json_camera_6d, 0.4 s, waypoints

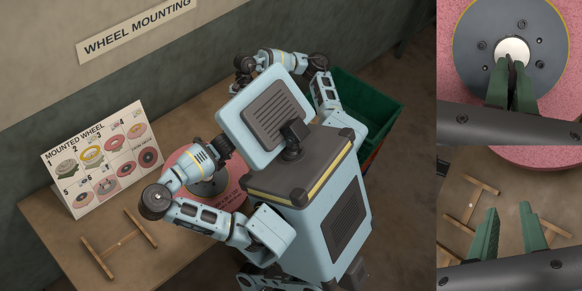R 99 -120 1981, -1 93 37, -98 -8 18, 24. L -41 84 1864, -27 39 88, 68 -57 46, 6. Base. Camera 1733, 6 -58 -81
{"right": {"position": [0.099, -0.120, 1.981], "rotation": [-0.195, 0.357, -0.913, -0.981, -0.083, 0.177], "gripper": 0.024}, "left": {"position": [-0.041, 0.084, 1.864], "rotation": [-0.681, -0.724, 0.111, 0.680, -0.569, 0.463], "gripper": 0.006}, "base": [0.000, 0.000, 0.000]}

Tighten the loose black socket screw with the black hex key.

{"right": {"position": [0.099, -0.120, 1.981], "rotation": [-0.195, 0.357, -0.914, -0.981, -0.084, 0.176], "gripper": 0.024}, "left": {"position": [-0.046, 0.081, 1.866], "rotation": [-0.840, -0.540, -0.051, 0.429, -0.719, 0.547], "gripper": 0.000}, "base": [0.000, 0.000, 0.000]}
